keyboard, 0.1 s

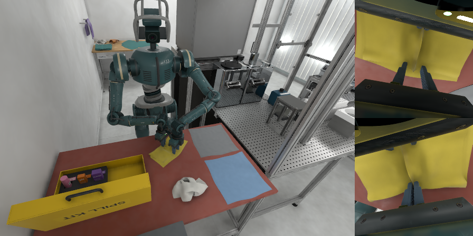R -66 829 795, 2 100 -2, -53 0 -85, 4. L 19 826 744, -2 100 0, 54 1 84, 35. Base. Camera 843, 2 60 80, 100 -4 0

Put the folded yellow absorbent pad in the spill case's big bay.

R> z3 L> z9
